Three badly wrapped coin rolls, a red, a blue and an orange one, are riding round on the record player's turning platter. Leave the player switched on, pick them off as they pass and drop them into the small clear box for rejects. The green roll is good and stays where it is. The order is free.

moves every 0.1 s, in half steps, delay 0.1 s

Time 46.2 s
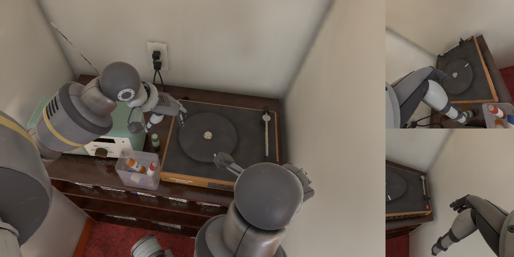C556 R540613289500600500581500559080t513490603i518589604m503590605r489590602l476588586e501625223 L484630338484599505408487464080t512507604i518415606m503415605r489414602l477415587e406617299

hold
hold
hold
hold
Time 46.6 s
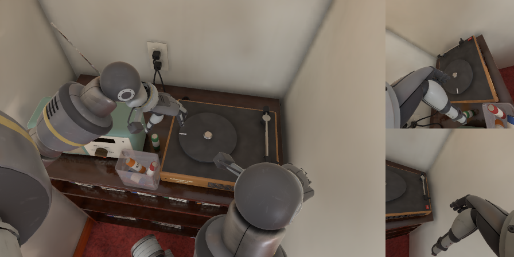C556 R540613289500600500581500559080t513490603i518589604m503590605r489590602l476588586e501625223 L484630338484599505408487464080t512507604i518415606m503415605r489414602l477415587e406617299

done
